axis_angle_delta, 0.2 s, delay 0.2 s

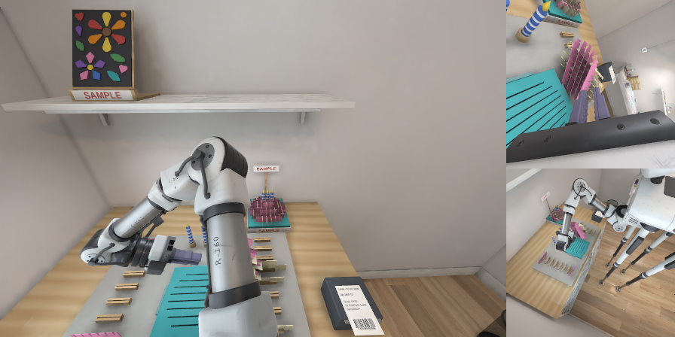R 563 150 187, 11 -88 -46, -13 -47 87, 13. Base. Camera 261 -3 652, 87 -3 -49, -4 -100 0

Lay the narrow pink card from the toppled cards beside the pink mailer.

position: 0.5 -1.4 -2.1; rotation: -0.38 -0.52 -0.77 16.0
base: 0.0 0.0 0.0
